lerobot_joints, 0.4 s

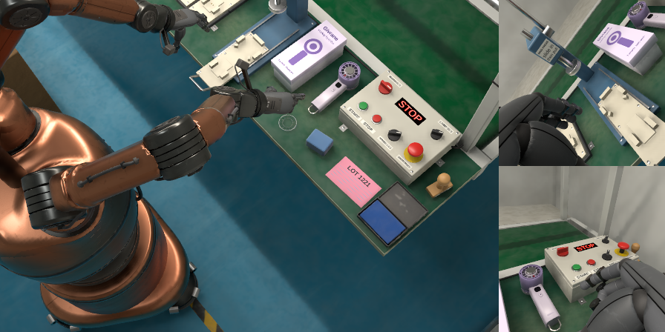R joints 24 44 21 112 35 -43 3, 604 -226 181, 55 37 -74, 56 -83 0, 45, tips 13 0 105, 12 78 106, 5 37 62, -9 34 56. L joints -51 47 -43 113 34 -1 -14, 519 45 201, 0 0 -100, -100 0 0, 81, tips 13 10 103, 18 -89 104, 3 -89 105, -11 -90 102. Torso joints 152. Camera 112 -803 1513, 21 34 -92, 77 -64 -6
{"right_j1.pos": 24.2, "right_j2.pos": 43.5, "right_j3.pos": 21.1, "right_j4.pos": 111.6, "right_j5.pos": 34.6, "right_j6.pos": -42.6, "right_j7.pos": 2.6, "right_grip.pos": 56, "right_thumb_x.pos": 12.9, "right_thumb_y.pos": -0.2, "right_thumb_z.pos": 104.6, "right_index_x.pos": 12.4, "right_index_y.pos": 78.4, "right_index_z.pos": 105.5, "right_middle_x.pos": 5.2, "right_middle_y.pos": 36.6, "right_middle_z.pos": 62.3, "right_ring_x.pos": -8.6, "right_ring_y.pos": 33.9, "right_ring_z.pos": 55.7, "left_j1.pos": -50.9, "left_j2.pos": 47.4, "left_j3.pos": -43.4, "left_j4.pos": 113.3, "left_j5.pos": 33.8, "left_j6.pos": -0.8, "left_j7.pos": -14.3, "left_grip.pos": 100, "left_thumb_x.pos": 12.6, "left_thumb_y.pos": 10.3, "left_thumb_z.pos": 103.3, "left_index_x.pos": 17.8, "left_index_y.pos": -89.0, "left_index_z.pos": 104.3, "left_middle_x.pos": 3.4, "left_middle_y.pos": -89.5, "left_middle_z.pos": 105.3, "left_ring_x.pos": -10.6, "left_ring_y.pos": -90.1, "left_ring_z.pos": 102.1, "t1.pos": 151.5}

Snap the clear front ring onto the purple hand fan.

{"right_j1.pos": 24.1, "right_j2.pos": 43.0, "right_j3.pos": 21.2, "right_j4.pos": 111.8, "right_j5.pos": 35.2, "right_j6.pos": -42.4, "right_j7.pos": 2.3, "right_grip.pos": 55, "right_thumb_x.pos": 12.2, "right_thumb_y.pos": 0.5, "right_thumb_z.pos": 104.8, "right_index_x.pos": 12.3, "right_index_y.pos": 78.6, "right_index_z.pos": 105.5, "right_middle_x.pos": 5.2, "right_middle_y.pos": 36.6, "right_middle_z.pos": 62.4, "right_ring_x.pos": -8.7, "right_ring_y.pos": 33.9, "right_ring_z.pos": 55.8, "left_j1.pos": -51.5, "left_j2.pos": 47.1, "left_j3.pos": -44.1, "left_j4.pos": 113.3, "left_j5.pos": 31.7, "left_j6.pos": -0.2, "left_j7.pos": -12.3, "left_grip.pos": 100, "left_thumb_x.pos": 12.6, "left_thumb_y.pos": 10.3, "left_thumb_z.pos": 103.3, "left_index_x.pos": 17.8, "left_index_y.pos": -89.0, "left_index_z.pos": 104.3, "left_middle_x.pos": 3.4, "left_middle_y.pos": -89.5, "left_middle_z.pos": 105.3, "left_ring_x.pos": -10.6, "left_ring_y.pos": -90.1, "left_ring_z.pos": 102.1, "t1.pos": 108.5}
